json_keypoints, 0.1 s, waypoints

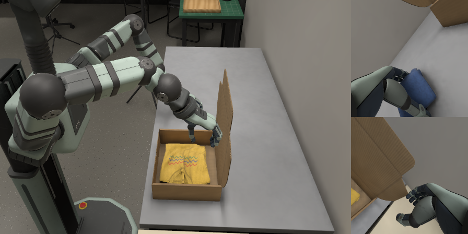R 549 -172 1129, 0 0 -100, 100 1 0, 40, tips 12 13 104, 18 65 105, 3 66 105, -10 66 102. L 520 377 800, 17 0 -98, -98 -2 -17, 81, tips 13 12 102, 17 -87 105, 3 -88 105, -10 -88 102. Base. Camera 505 -791 1702, -4 78 -63, 100 5 0
{"right": {"points": [548.9, -171.7, 1248.6, 518.7, -172.6, 1128.7, 578.3, -171.9, 1128.5], "thumb": [12.2, 13.4, 104.4], "index": [17.5, 65.5, 105.5], "middle": [3.4, 65.7, 105.3], "ring": [-10.5, 66.2, 101.9]}, "left": {"points": [499.2, 377.1, 918.3, 470.5, 376.2, 791.4, 569.6, 378.0, 808.9], "thumb": [12.5, 12.4, 102.5], "index": [17.3, -87.1, 104.9], "middle": [3.4, -87.7, 105.3], "ring": [-10.4, -88.2, 102.2]}, "base": [0.0, 0.0, 0.000]}

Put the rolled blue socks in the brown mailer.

{"right": {"points": [549.0, -171.7, 1248.6, 518.7, -172.6, 1128.7, 578.4, -171.9, 1128.5], "thumb": [12.3, 13.1, 104.4], "ring": [-10.5, 66.4, 101.9]}, "left": {"points": [499.4, 377.2, 920.0, 474.8, 376.4, 793.1, 569.3, 378.1, 811.2], "thumb": [12.5, 6.9, 104.5], "index": [17.3, -83.1, 105.4], "middle": [3.4, -81.7, 105.3], "ring": [-10.7, -82.5, 102.2]}, "base": [-0.1, 0.0, 0.000]}
